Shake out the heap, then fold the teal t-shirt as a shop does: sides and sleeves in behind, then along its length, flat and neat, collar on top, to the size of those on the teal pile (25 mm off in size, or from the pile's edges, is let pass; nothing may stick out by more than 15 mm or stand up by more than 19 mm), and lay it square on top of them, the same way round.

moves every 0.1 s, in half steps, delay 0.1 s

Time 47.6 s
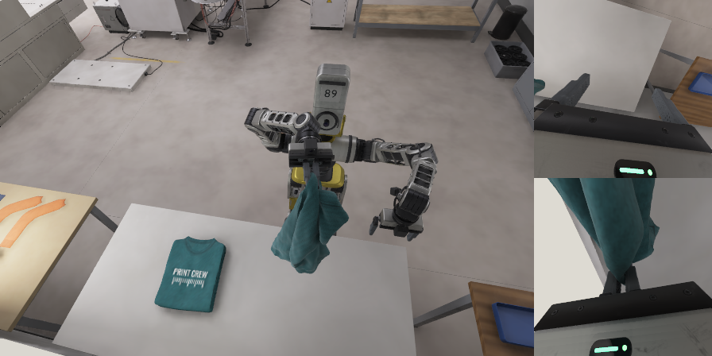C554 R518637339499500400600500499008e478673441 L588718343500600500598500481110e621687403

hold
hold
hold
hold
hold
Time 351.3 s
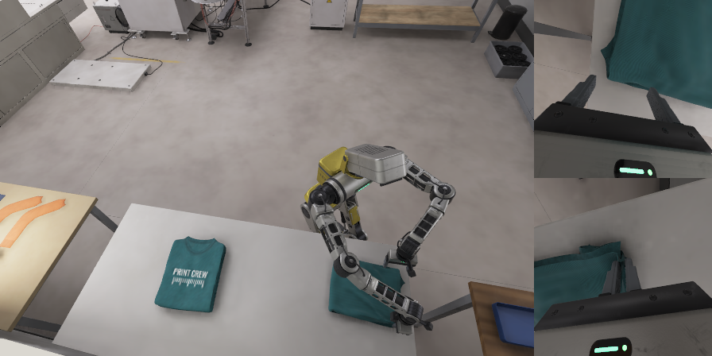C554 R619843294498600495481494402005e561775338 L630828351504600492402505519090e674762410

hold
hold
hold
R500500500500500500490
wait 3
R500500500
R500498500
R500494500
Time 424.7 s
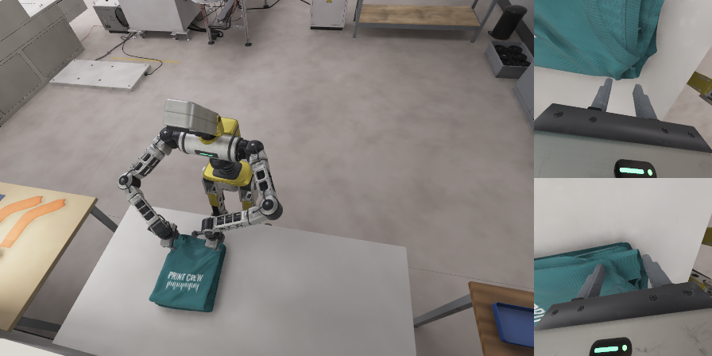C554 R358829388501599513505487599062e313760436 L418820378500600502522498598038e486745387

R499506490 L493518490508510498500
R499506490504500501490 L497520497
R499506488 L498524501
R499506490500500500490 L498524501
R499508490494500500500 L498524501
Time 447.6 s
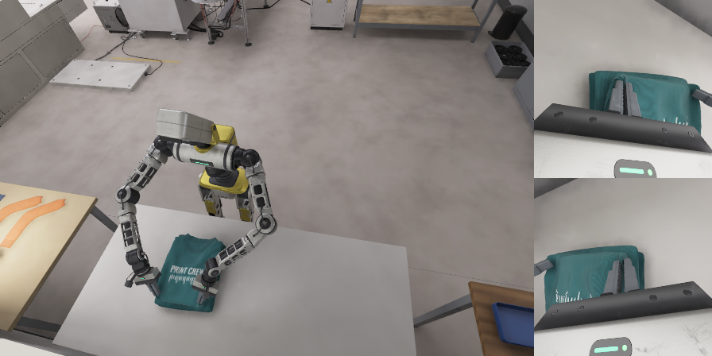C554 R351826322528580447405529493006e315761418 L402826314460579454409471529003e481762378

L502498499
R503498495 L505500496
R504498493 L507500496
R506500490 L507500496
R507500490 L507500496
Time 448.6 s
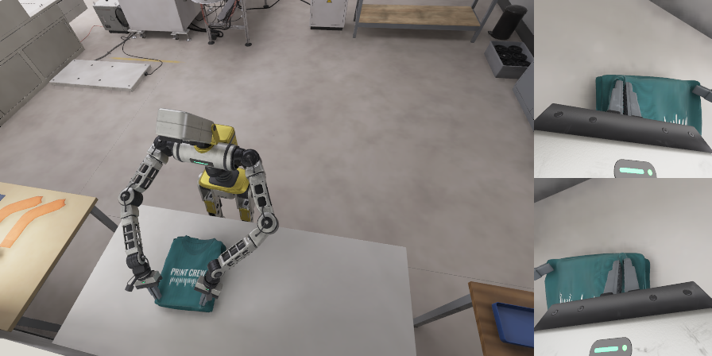C554 R354825318529580447405529493006e321761414 L405825312460579454409471529003e483761378

R503500497
hold
L500500500
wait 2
R499506498500504508500 L500506500500496494500
R499510498502508514500 L500510500498492486500
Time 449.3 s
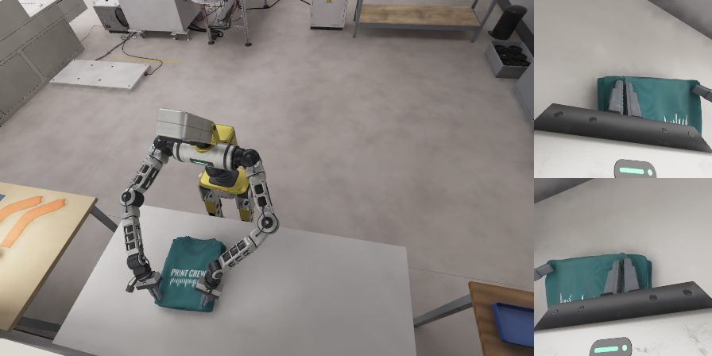C554 R354825317528580447405529493006e322761414 L406825311460579454409471529003e483761378

R502512499502510516500 L500512500498490484500
R498514501502510516500 L500512500500490484500
R500512500500510516500 L500512500500492484500
R500512500500510515509 L500512500498492484510
R496510501501508512500 L504508501499492488500
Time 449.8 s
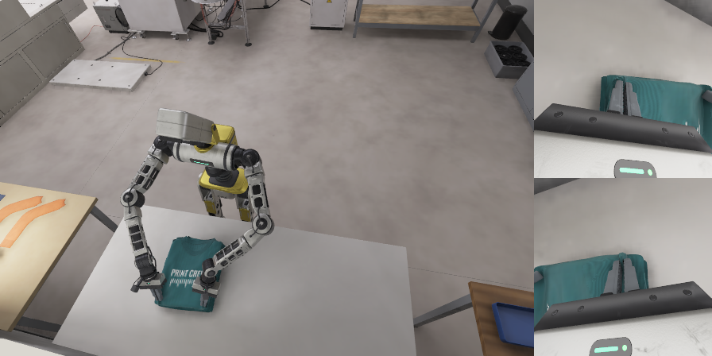C554 R354828317512583446401515502006e325759411 L406828311475583451404484522003e477761377

R492504500502506508509 L506504500500494492508
R490502501502504506500 L508502500500496494500
R490502501502504506509 L510500499498496494509
R488502501502504508500 L512500499498496492500
R490500501502504508509 L510502497500496494509
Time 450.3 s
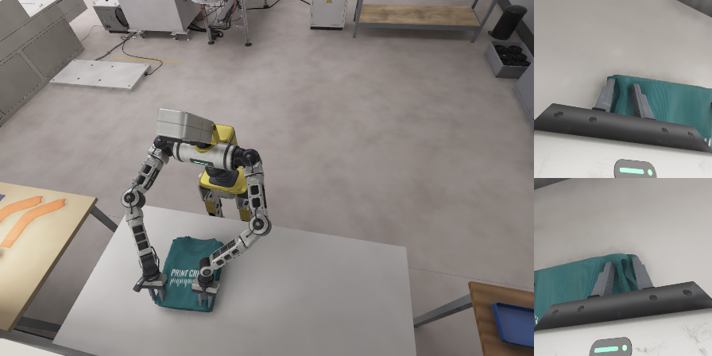C554 R352829317503584446401508507034e327758410 L408829311485584449402492516030e475761376

R488500501500504506500 L510502497500496494500
R490502501500504506509 L510500497500496494509
R488502501502504506500 L510500499498496492500
R490500501502502506500 L508502500498496494500
L506502498
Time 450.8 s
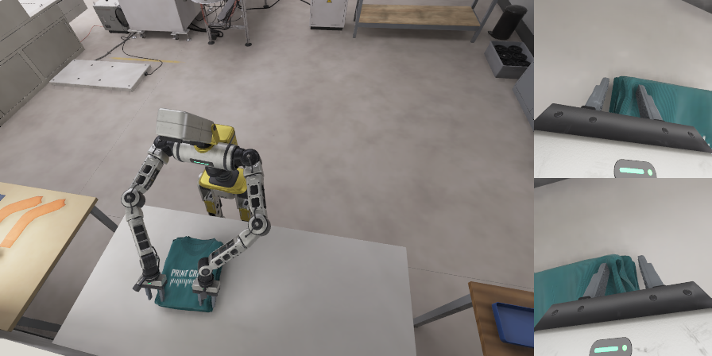C554 R350829317496585447401502511052e327757410 L411829311492585448401498513049e474760376

R496502499501502502500
hold
R500502500
hold
R500498500501500502492 L500498500499500498491
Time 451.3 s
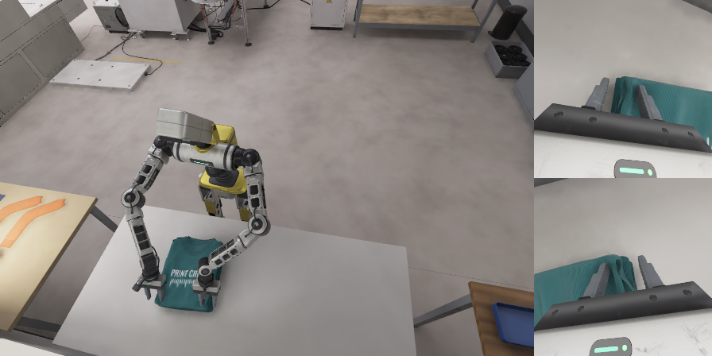C554 R349829318494585447401500512052e327756409 L411829311493585447401499512049e474760376

R504486499 L498486501e498486494
R508476498 L494474500
R508470498 L492470500
R514474498500500500463 L488476501502500499467
R526486495 L476488503
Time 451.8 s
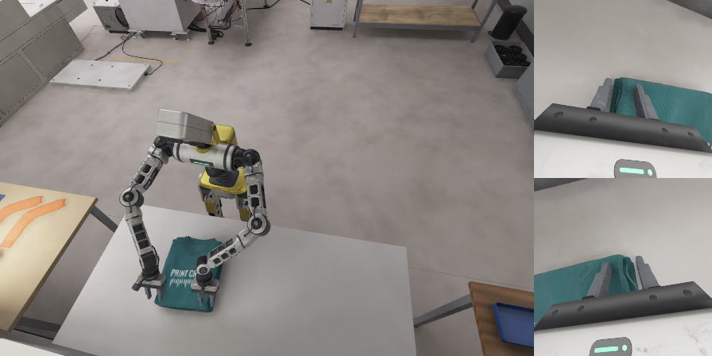C554 R350824317493585447401499512044e327754409 L410824311494585447401500512040e474757375

R539498491 L461496503500500500500
R543502490 L457500504
R535504492 L466504503
R519510495 L482512501
R506518498 L496518499
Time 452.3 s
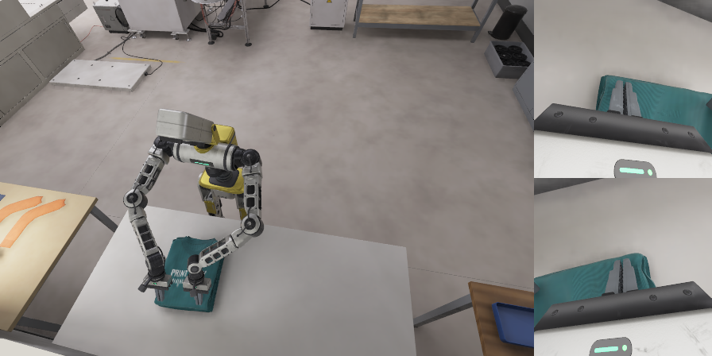C554 R359823316493585448401499512004e333754406 L402823312494585448401501512003e466758374

R500520500 L500520500
R498520501 L500520500
R500520500500498500497 L500520500
R498518501500500500508 L502516499500500500508
R494510502 L506510500
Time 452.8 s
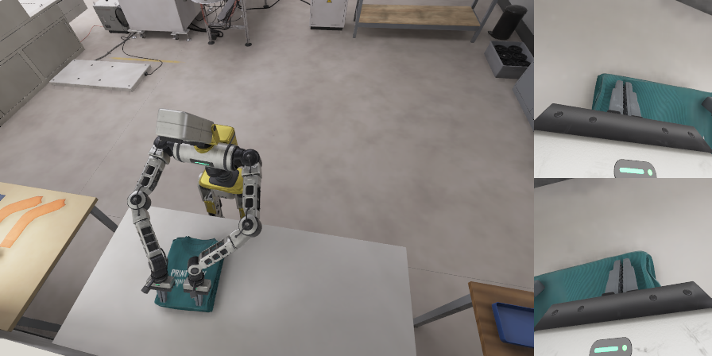C554 R359828315493585448401499511002e335757406 L401828312494585448401500512003e464760375

R492504502500500500510 L508504500499500498515
R488504501 L510504499
R488504501501500502510 L512504499501498498509
R486504502 L514504498
R488504501501502502509 L512504499499500498508
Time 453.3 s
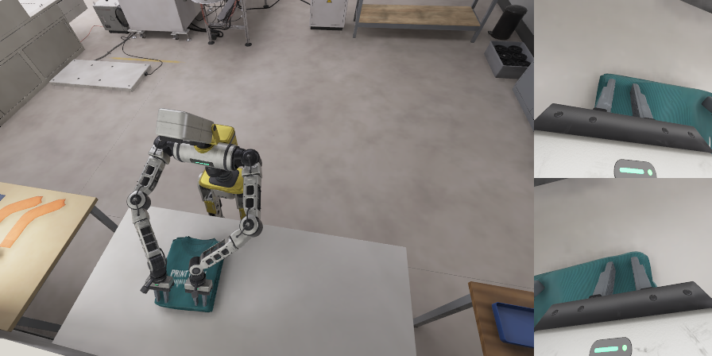C554 R357829316493585447401499512030e334757407 L403829312495585447401501511028e465760375

R486504502 L514504498499500498500
R488504501502502501509 L512504499501498498509
R486504502 L514504498501498498500
R490502501501500502509 L510502499499500498508
R486502502 L512504499
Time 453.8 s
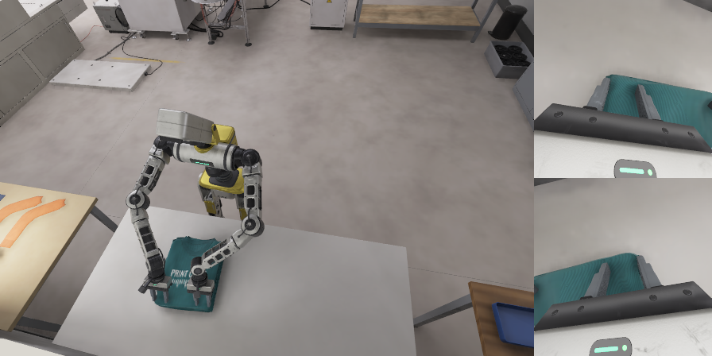C554 R355829316492585448401498513048e333757407 L406829311496585447401502511046e467760375

R488502501501500502509 L512504499501500498508
R486502502501502502500 L514504498501498498500
R490504501 L510502499
hold
hold
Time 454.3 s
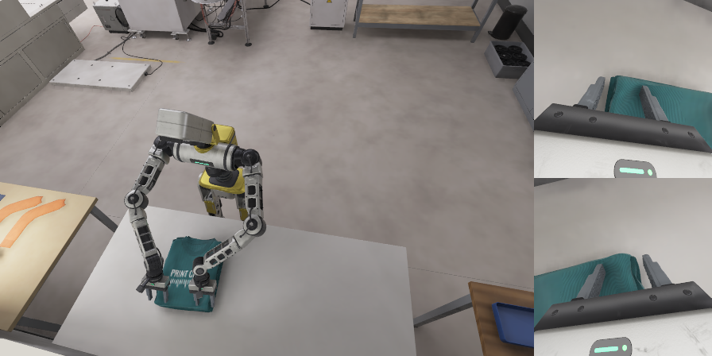C554 R352829316491585448401497513067e331757408 L408829311497585447401503510062e469760375

R496502501
hold
hold
hold
R498484501 L502486499
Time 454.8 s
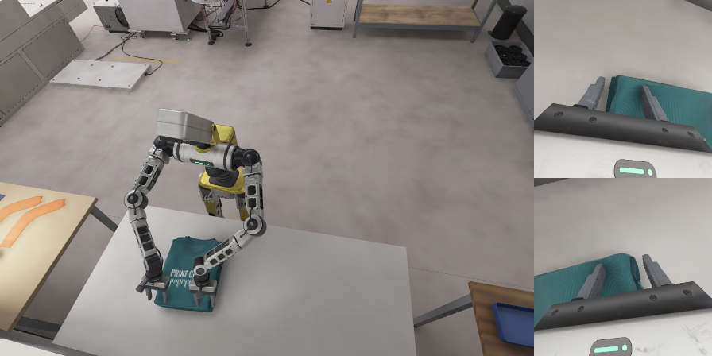C554 R352829316491585448401497513067e331757408 L408829311497585447401503510062e469760375

R498468501 L502468499
R500464500 L500464500499500498500
R504472505502500501460 L499472502499500498460
R504482513508496500460 L499484513508502498460
R503492526515492500460 L501492525515504500470
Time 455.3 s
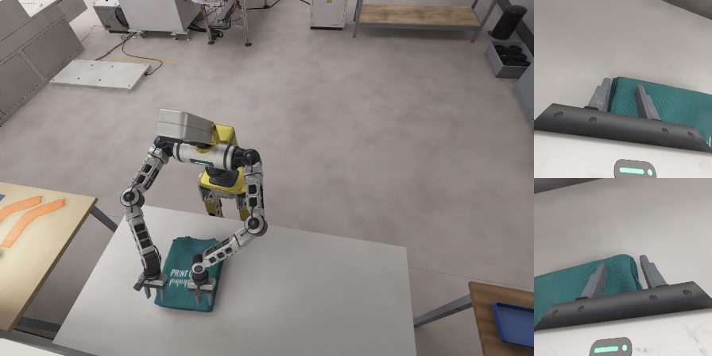C554 R352821318491586450401496512028e328752408 L409822312498586449401504511022e471756374

R506498544518490499486 L502496545518504499500
R509498560518488499500 L505500561518504497500
R509498576518490499500e457478518 L507500577518504497500e523490500
R510500587520490498500 L506500588520504496500
R513500596520490498500 L509500597520504496500
